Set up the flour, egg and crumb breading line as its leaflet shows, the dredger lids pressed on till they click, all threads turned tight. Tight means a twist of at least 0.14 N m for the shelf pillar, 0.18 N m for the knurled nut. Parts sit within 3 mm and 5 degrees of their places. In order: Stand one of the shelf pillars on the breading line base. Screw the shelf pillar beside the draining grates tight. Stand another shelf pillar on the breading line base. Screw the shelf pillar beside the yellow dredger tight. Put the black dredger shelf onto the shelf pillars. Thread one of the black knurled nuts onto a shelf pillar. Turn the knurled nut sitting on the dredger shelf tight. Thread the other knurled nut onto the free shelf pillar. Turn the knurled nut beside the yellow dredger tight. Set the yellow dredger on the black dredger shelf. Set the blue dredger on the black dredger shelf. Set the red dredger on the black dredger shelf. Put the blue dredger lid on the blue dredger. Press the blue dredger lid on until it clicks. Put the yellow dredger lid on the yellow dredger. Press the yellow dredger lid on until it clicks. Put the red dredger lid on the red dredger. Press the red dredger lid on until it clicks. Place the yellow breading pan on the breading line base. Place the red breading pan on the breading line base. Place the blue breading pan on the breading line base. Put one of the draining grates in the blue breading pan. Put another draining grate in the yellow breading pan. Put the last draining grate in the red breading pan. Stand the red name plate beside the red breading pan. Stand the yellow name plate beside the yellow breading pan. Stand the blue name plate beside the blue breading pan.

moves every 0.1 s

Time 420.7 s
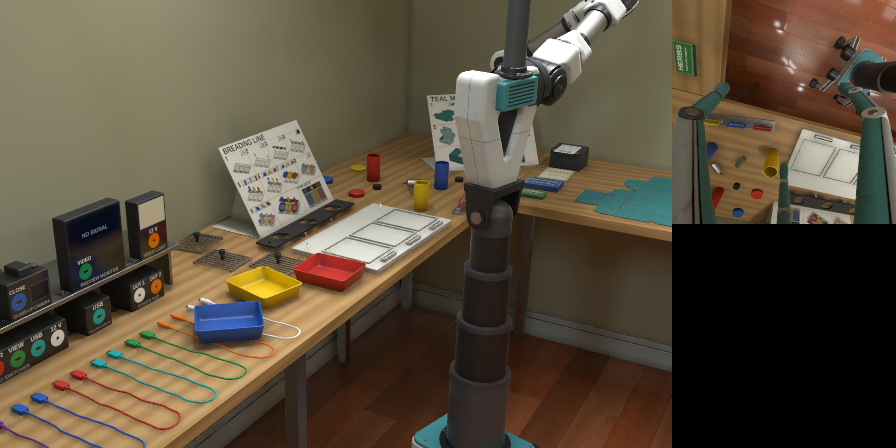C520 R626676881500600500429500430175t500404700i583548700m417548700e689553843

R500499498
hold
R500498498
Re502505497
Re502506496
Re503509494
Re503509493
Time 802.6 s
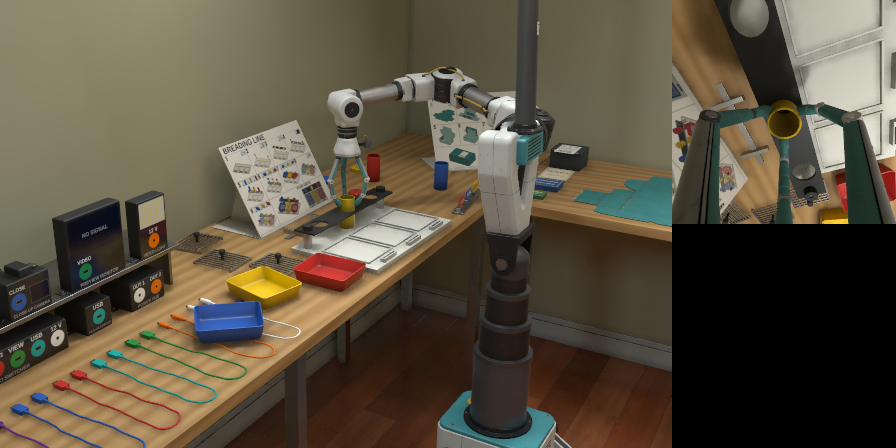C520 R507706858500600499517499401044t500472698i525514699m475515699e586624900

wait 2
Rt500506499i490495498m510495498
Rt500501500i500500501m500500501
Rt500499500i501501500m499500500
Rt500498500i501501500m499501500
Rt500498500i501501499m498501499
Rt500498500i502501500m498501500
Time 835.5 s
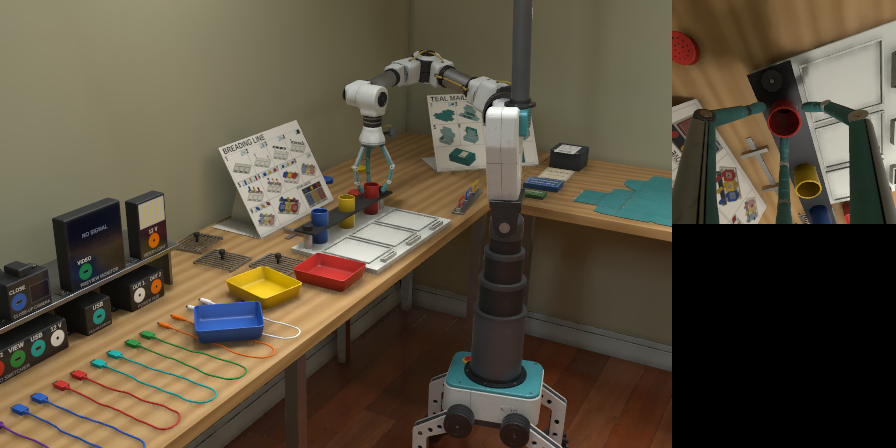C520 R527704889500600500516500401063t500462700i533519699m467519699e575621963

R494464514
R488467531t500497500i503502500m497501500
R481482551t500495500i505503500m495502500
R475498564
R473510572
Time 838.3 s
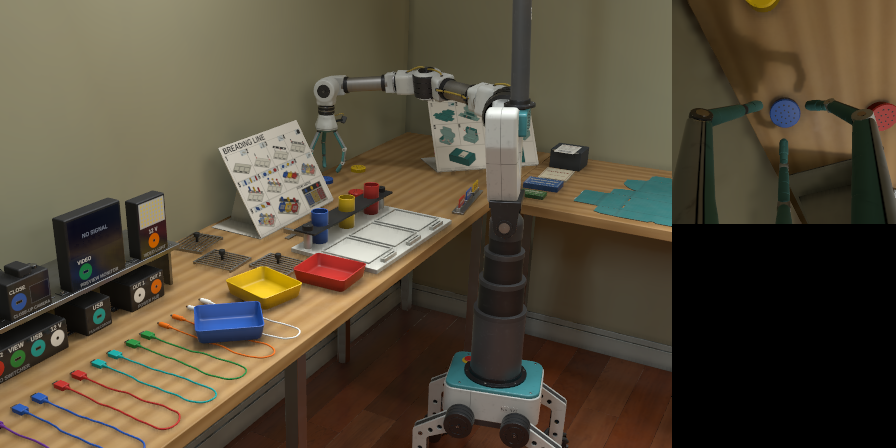C520 R489718983500600500517500401074t500457700i537522699m463521699e578636967

R499519495
R499526495
R499524496
R500516498
hold
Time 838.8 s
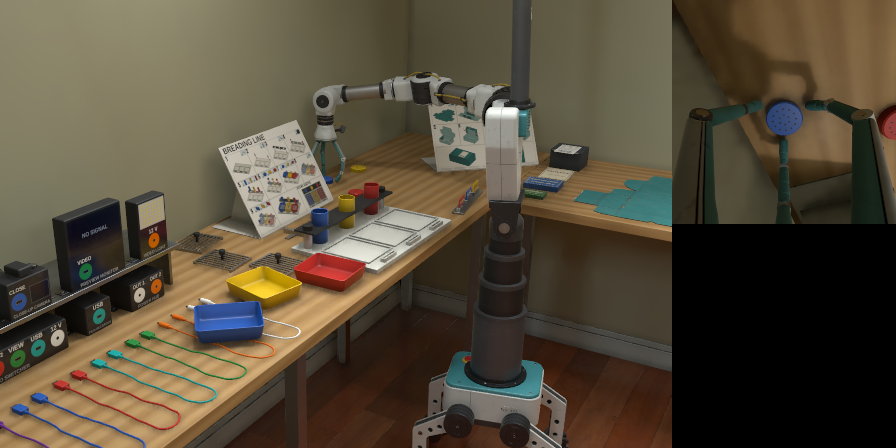C520 R489727982500600500517500401074t500457700i537522699m463521699e577640966

hold
Rt500503500i498499500m502499500
Rt500509500i493496500m507496500
Rt500502500i498499500m502499500
Rt500510498i488493498m513493498
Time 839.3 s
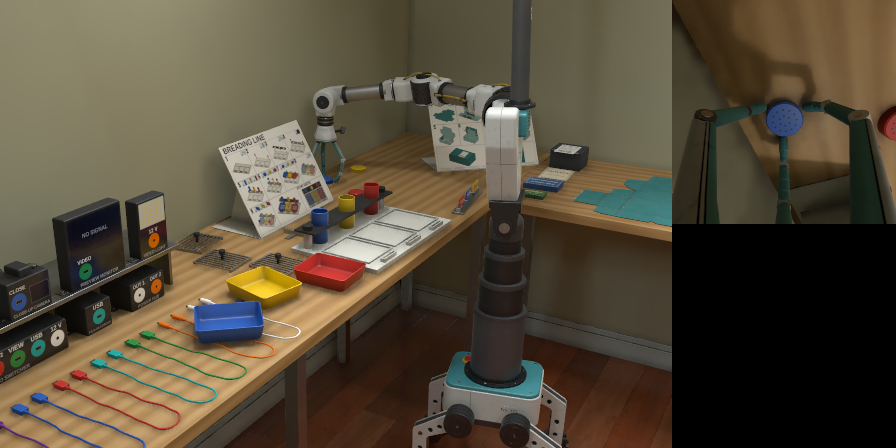C520 R489728982500600500517500401064t500462700i533519699m467519699e576641966

Rt500503500i498499500m502499500
Rt500505500i496498500m504498500
Rt500507499i491495499m509495499
Rt500517495i477486493m523487493
Rt500525492i467480488m533481488
Rt500521494i471483490m528484490
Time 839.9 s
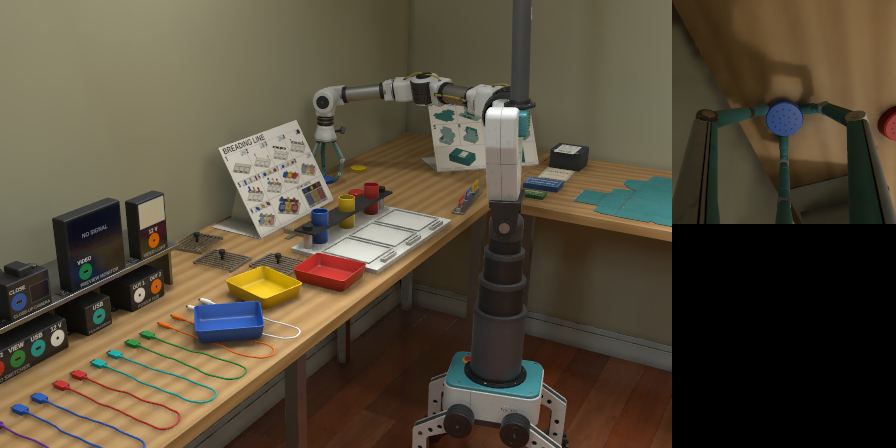C520 R489727982500600500516500401051t500468698i528517699m473516698e577641966

Rt500519495i474484492m525485492
Rt500517496i476484492m524486493
Ri476485493m523487493
Rt500516496i477485493
hold
R501491498
R501478498
R502461497t500515497i477486493m522487494
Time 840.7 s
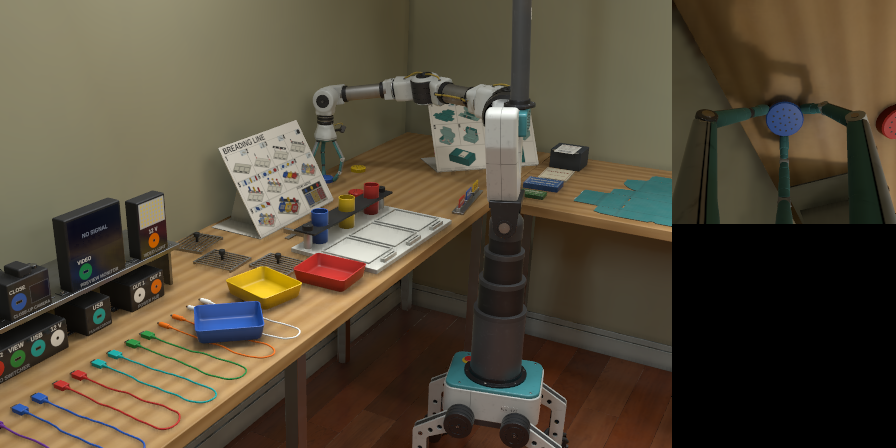C520 R489725982500600500517500401052t500468698i528517699m473516698e577640966

R502447494
R504439487m522488494e502470501
R505438477500501500500e504469501
R508443463500502499500
R511452449500503499500m521488494
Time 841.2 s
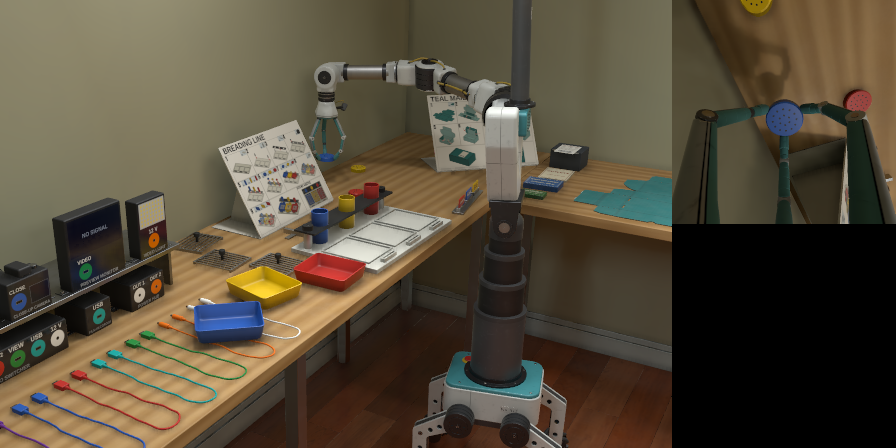C520 R490705978500600500516500401052t500468698i528517699m473516699e580628968

R514465437500503499500
R515479428500503500500
R516489422499503500500
R516495419499504500500
R516497419499504500500
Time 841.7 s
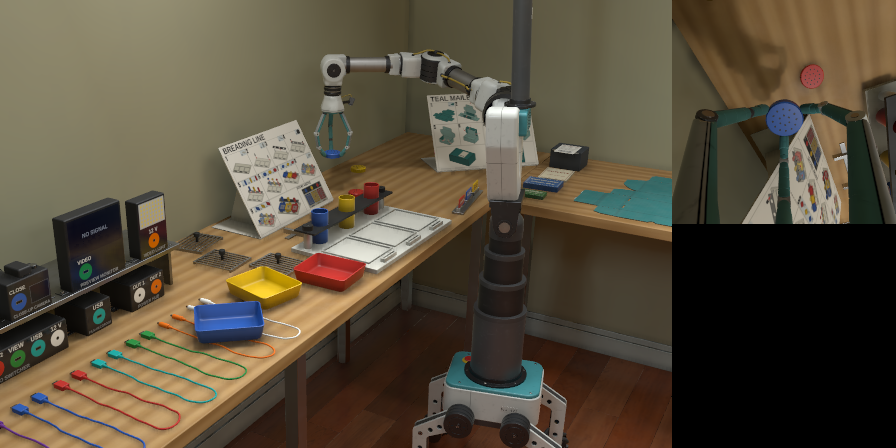C520 R495694951500600501511501401052t500468698i528517699m473516699e583622969

R515498418499504499500e487494490
R512499418499503499500e482492486
R509499418499504499500
R506498417500504500500
R503498417500504500500
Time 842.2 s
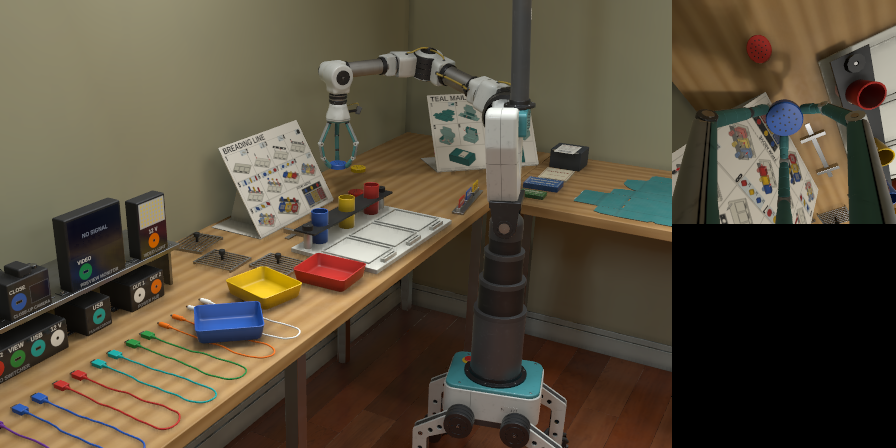C520 R500693917500600500506500400052t500468698i528517699m473516699e575618962

R500499417499504500500
R496500417499504500500
R493500418499504500500
R490499418500504500500
R487499419500504500500
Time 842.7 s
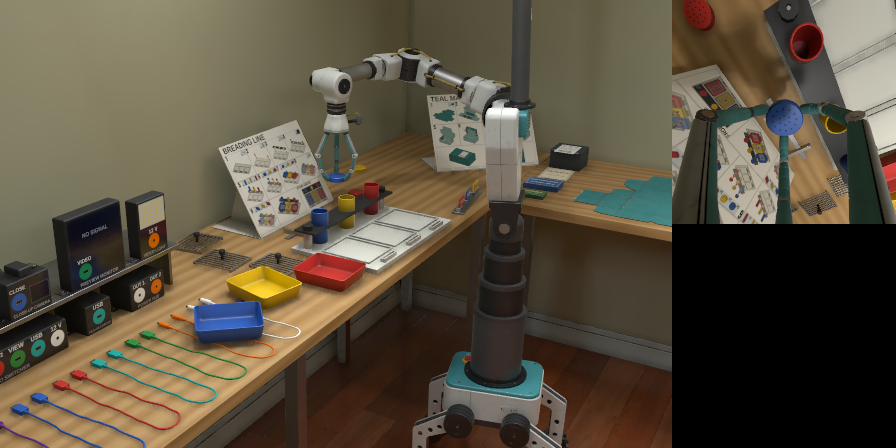C520 R499693883500600500500500400052t500468698i528517699m473516699e558617944

R485499419500504500500e464497441
R483499419499503500500t500514497i478486493m522489494
R482499420499504501500
R482499422499504501500
R483499425500504501500
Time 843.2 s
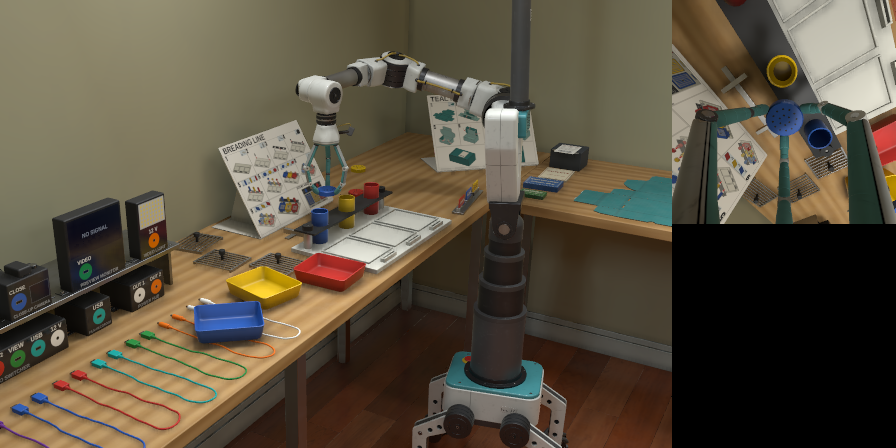C520 R492693849501600500494500400052t500468698i529517699m473516699e544616917

R486501436
R490505452500502501500
R494506470
hold
R500501495
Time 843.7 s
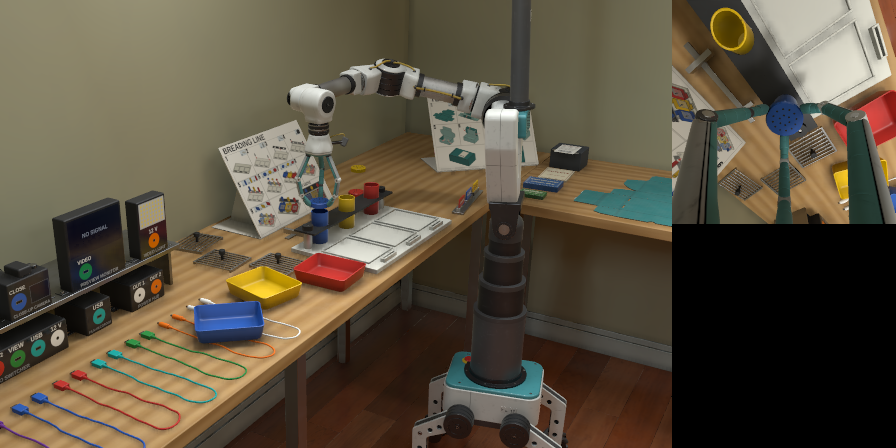C520 R487695827500600501491501400052t500468698i529516699m473516699e540618899

hold
hold
Ri477488493m521488494
hold
hold
